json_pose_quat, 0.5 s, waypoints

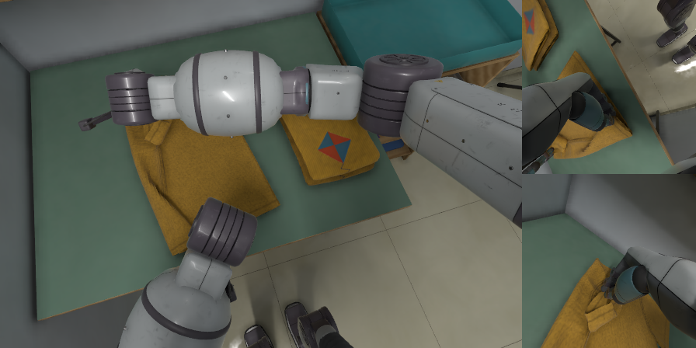R 724 113 62, 7 0 -100, 99 -8 7, 0, tips 19 52 153, 32 60 154, 6 64 155. L 383 102 35, 29 64 -71, -19 77 61, 0, tips 19 -50 153, 30 -63 155, 6 -58 153. Base. Camera 212 43 721, 34 -17 -93, -42 -91 2
{"right": {"position": [0.724, 0.113, 0.062], "rotation": [0.024, 0.734, 0.678, 0.023], "gripper": 0.000, "thumb": [0.019, 0.052, 0.153], "index": [0.032, 0.060, 0.154], "middle": [0.006, 0.064, 0.155]}, "left": {"position": [0.383, 0.102, 0.035], "rotation": [0.173, -0.040, 0.924, 0.338], "gripper": 0.000, "thumb": [0.019, -0.050, 0.153], "index": [0.030, -0.063, 0.155], "middle": [0.006, -0.058, 0.153]}, "base": [0.000, 0.000, 0.000]}

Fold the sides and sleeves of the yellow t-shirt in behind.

{"right": {"position": [0.724, 0.115, 0.073], "rotation": [0.029, 0.712, 0.701, 0.031], "thumb": [0.024, 0.079, 0.142], "index": [0.028, 0.043, 0.147], "middle": [0.007, 0.055, 0.150]}, "left": {"rotation": [0.171, -0.043, 0.927, 0.332], "thumb": [0.024, -0.077, 0.142], "index": [0.028, -0.043, 0.147], "middle": [0.007, -0.051, 0.150]}}
